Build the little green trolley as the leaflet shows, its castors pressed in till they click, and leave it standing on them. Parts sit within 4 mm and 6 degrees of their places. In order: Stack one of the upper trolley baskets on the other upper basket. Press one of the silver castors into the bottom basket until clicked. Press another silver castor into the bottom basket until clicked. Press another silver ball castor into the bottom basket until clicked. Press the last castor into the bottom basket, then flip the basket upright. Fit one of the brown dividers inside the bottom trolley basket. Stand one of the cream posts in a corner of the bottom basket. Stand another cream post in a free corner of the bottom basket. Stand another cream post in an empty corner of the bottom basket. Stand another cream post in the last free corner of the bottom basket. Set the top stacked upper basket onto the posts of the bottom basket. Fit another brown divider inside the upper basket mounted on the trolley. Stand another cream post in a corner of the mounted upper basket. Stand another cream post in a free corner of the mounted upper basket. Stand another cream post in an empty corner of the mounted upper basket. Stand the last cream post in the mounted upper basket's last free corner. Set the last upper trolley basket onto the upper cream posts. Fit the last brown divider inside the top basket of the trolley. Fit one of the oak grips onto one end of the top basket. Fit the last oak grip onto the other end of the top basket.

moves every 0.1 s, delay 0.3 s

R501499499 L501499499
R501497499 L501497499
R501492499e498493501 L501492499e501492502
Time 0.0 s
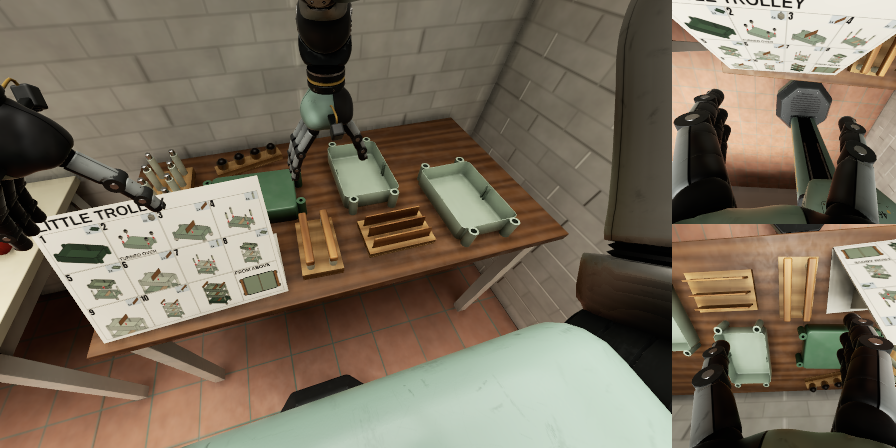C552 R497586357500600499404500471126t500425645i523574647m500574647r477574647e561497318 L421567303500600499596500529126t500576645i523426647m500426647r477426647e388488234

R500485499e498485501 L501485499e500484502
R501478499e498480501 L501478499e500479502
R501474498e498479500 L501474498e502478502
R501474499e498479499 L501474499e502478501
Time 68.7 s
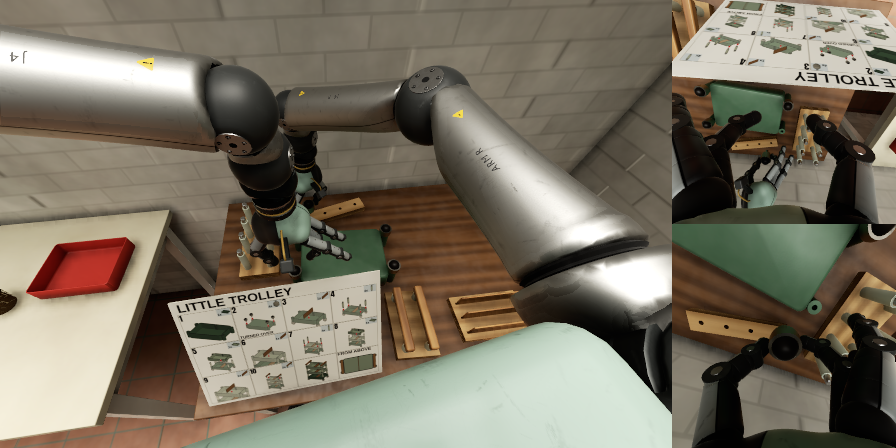C553 R481646379500600500421500439030t500477644i523577645m500524646r477586642e534546334 L480609312502600500401502483052t500536645i523397629m500466646r477399631e413514287

R499485497500512500500
R498496495500521500500
R497505494500526500500
R496506494500529500500
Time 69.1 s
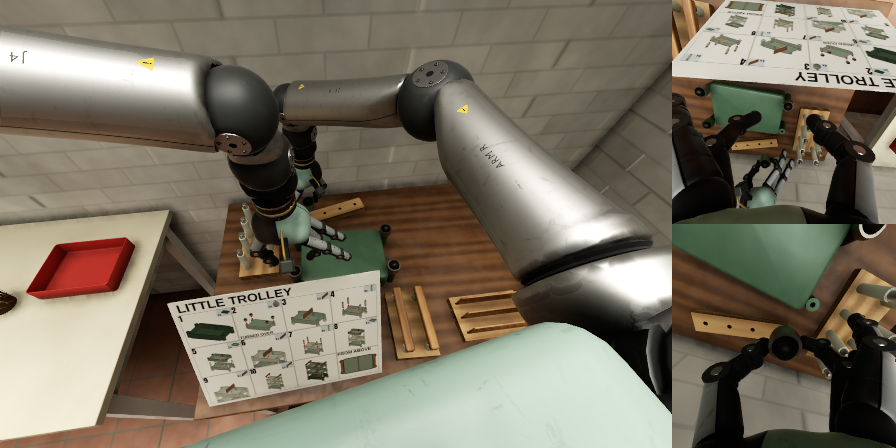C552 R481641379500600500415500447030t500477644i523577645m500524646r477586642e535544334 L481609312502600500401502483052t500536645i523397629m500466646r477399631e413514287

R496506493500530500500
R496507493500529500500e495505500
R497507494500529500500t500540477m500442452e494504500
R497506494500529500500e495507500
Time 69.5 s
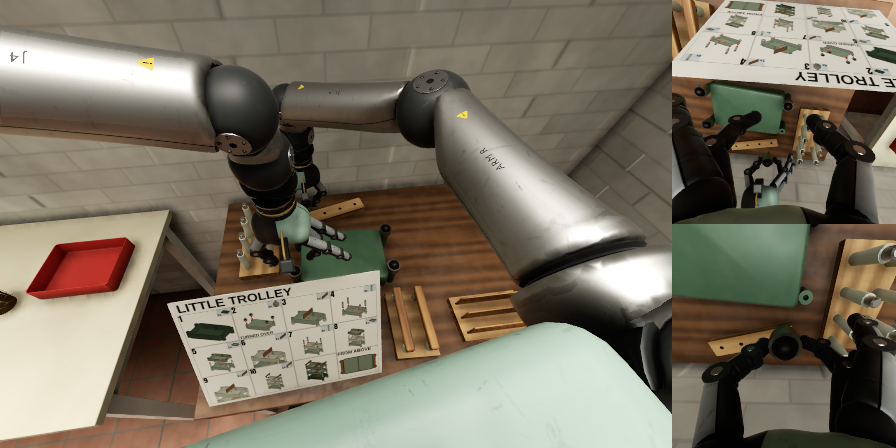C552 R479645376500600500400500492030t500477644i523577645m500524646r477586642e535549334 L481609312502600500401502483052t500536645i523397629m500466646r477399631e413513287

R497507493500529501500e496506499
R496507493500529501500e496507499 Le500501501
R496506495500530500500e496509499
R497508493500530500500e495509499 Le500503499
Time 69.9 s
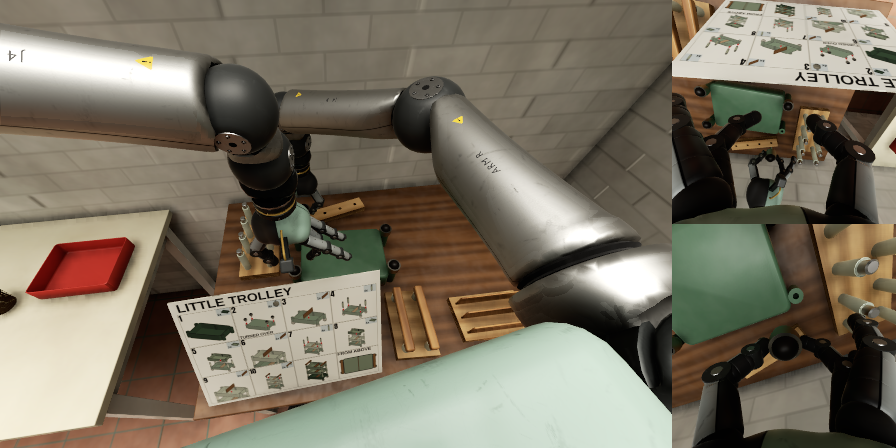C553 R478648374500600500405500530030t500477644i523577645m500524646r477586642e534551334 L480610312502600500401502483052t500536645i523397629m500466646r477399631e413514288

R496504494500529500500e495505499
R497506494500529500500e495505498 Le499498502
R497509492500529500500e495507498
R496505494501530501500e496505499
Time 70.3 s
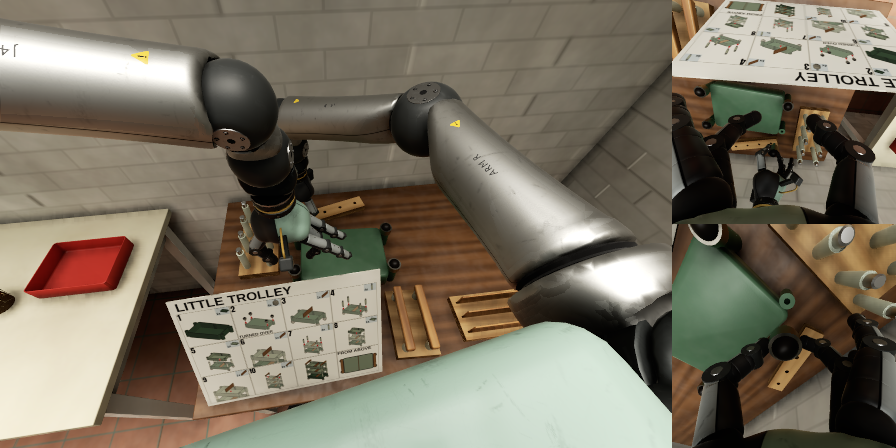C552 R476649373500600500427500569030t500477644i523577645m500524646r477586642e533552334 L481608312502600500401502483052t500536645i523397629m500466646r477399631e413513287

R496507493500529500500e496511498 Le501503502
R497506495500528500500e495511498
R497506494500524500500e495511499
R498502496500519501500
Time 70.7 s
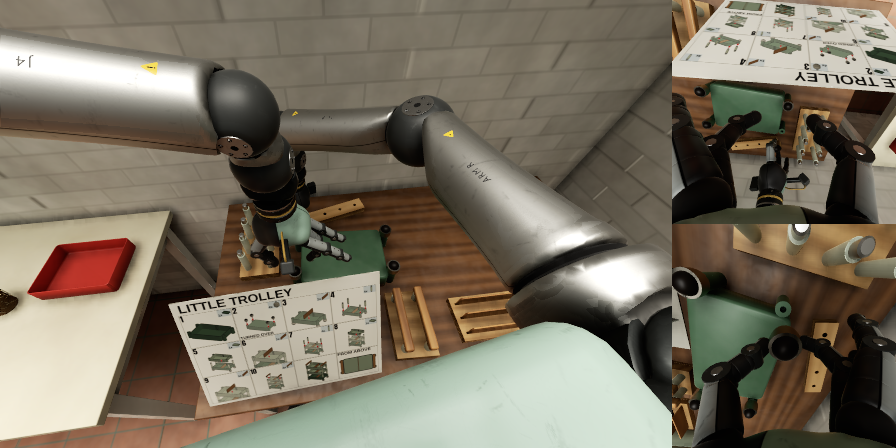C552 R474655370500600500470500595030t500477644i523577645m500524646r477586642e532556333 L481610312502600500401502483052t500536645i523397629m500466646r477399631e413513288

R499502497500511501500
R500500498500504500500
hold
R500499499500500500500
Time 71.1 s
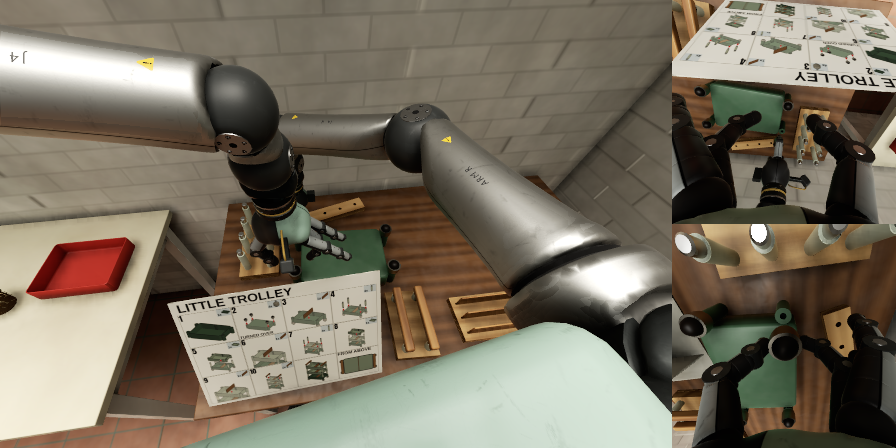C552 R473657369500600500492500600030t500477644i523577645m500524646r477586642e533559333 L481609312502600500401502483052t500536645i523397629m500466646r477399631e413514287

hold
hold
R499504498501500500500
R495512497503500500500
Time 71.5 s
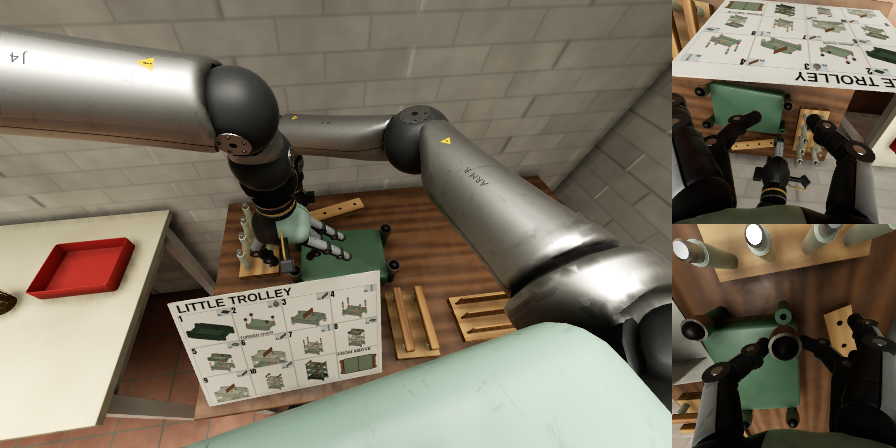C552 R473657369500600500493500600030t500477644i523577645m500524646r477586642e532559333 L481609312502600500401502483052t500536645i523397629m500466646r477399631e413514287

R494516497503500500500
R496515498502500500500
R499513498
R500511498
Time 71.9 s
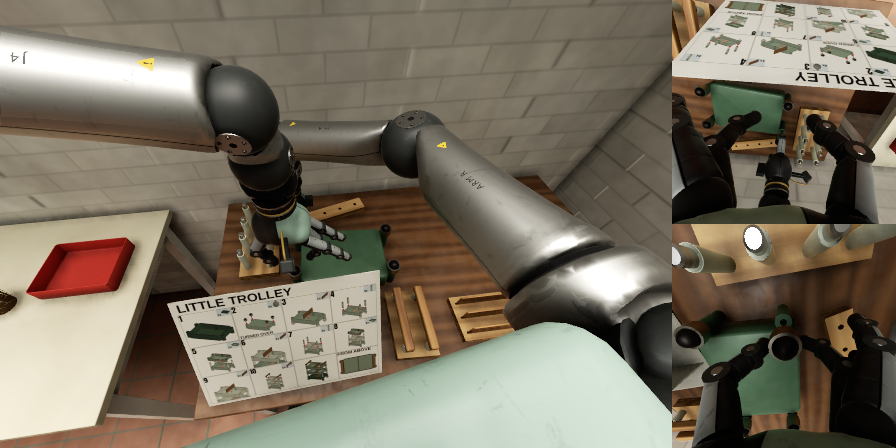C552 R471662368500600503493497600030t500477644i523577645m500524646r477586642e530562332 L481609312502600500401502483052t500536645i523397629m500466646r477399631e413514287

R500506499
R500502499
hold
hold
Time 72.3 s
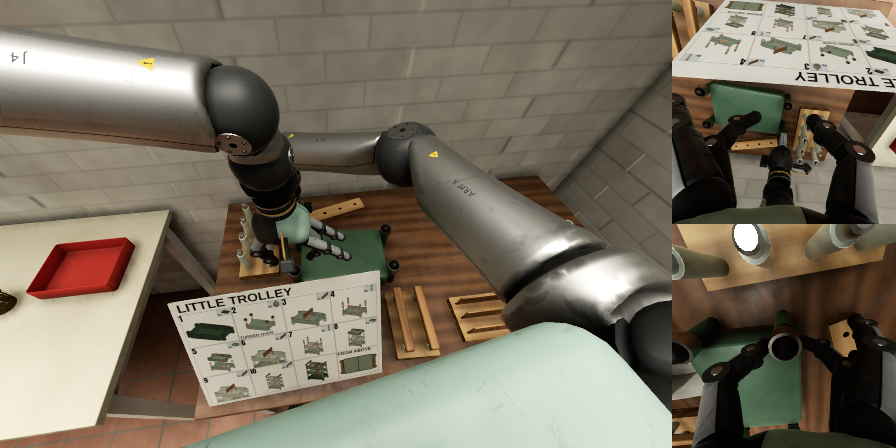C552 R470666368500600503493497600030t500477644i523577645m500524646r477586642e529565331 L481609312502600500401502483052t500536645i523397629m500466646r477399631e413514287

R501502498
R501505499
R501506499
R501505499
R501507499
